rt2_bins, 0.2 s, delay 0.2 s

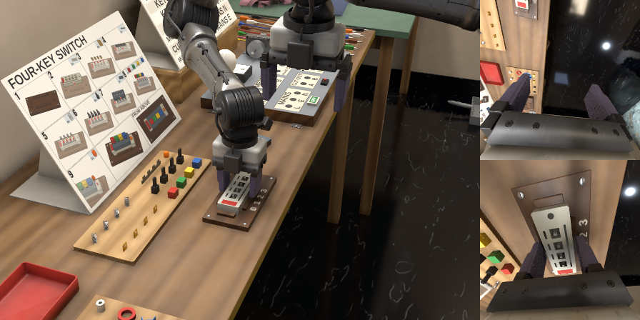R 311 -199 838, 0 0 -100, 0 100 0, 54. L 477 -39 1141, 0 0 -100, 0 100 0, 94. Base. Camera 1263 150 1528, -80 -29 -53, -35 94 0

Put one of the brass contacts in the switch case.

0 149 117 134 128 128 128 218 128 128 128 128 128 128 0 128 128 128
